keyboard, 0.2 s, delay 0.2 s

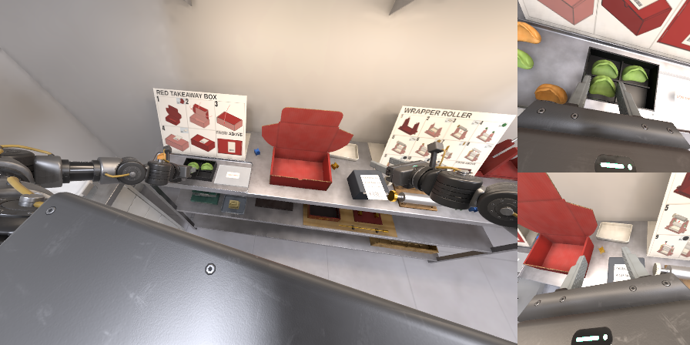R 430 500 365, -17 58 80, 98 0 21, 63. L -323 677 458, 9 79 61, 99 -1 -14, 46. Base. Head 17 57. Camera 728, 0 84 54, 100 0 0

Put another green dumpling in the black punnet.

L> f5 z10
